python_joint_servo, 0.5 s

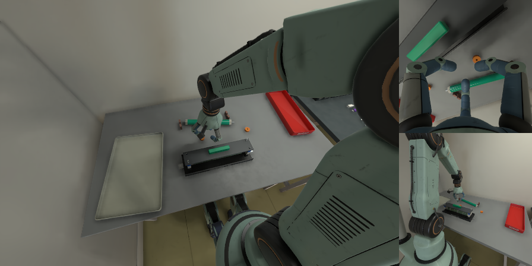R joints -12 1 120 -3 48 -10, 354 78 104, 1 1 -100, 92 40 1, 38, tips 0 -27 133, 23 13 133, -23 14 132. Torso joints 153. Base. Head -14 56. Camera 51 193 591, 54 -14 -83, -24 -97 0
arm.servo_j([-0.212, 0.013, 2.093, -0.048, 0.834, -0.172])
arm.gripper.move(0.038)
arm.move_thumb(0.000, -0.027, 0.133)
arm.move_index(0.023, 0.013, 0.133)
arm.move_middle(-0.023, 0.014, 0.132)
torso.move(0.153)
base.move(0.000, 0.000, 0.000)
head.move(-0.245, 0.978)

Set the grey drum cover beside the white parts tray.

arm.servo_j([-0.183, -0.160, 2.268, -0.043, 0.838, 0.141])
arm.gripper.move(0.037)
arm.move_index(0.024, 0.013, 0.133)
arm.move_middle(-0.023, 0.013, 0.133)
